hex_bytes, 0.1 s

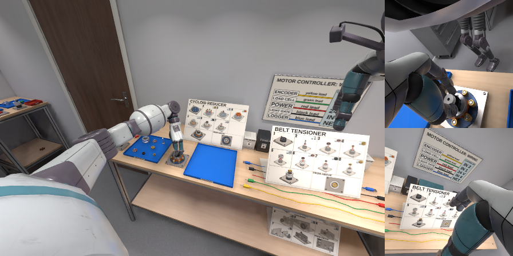R 401 182 365, 0 100 0, 66 0 75, 119, tips 21 -13 152, 30 130 154, 6 130 155. L -92 591 694, 2 100 -3, -42 3 91, 17, tips 22 -38 153, 34 -76 155, 9 -76 154. Camera 664, 0 53 85, 100 0 0

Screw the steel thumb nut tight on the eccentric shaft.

8008008008008008000008008008008008008008008008007F87FF80380E8046CFD8C80181A800800800800800800800
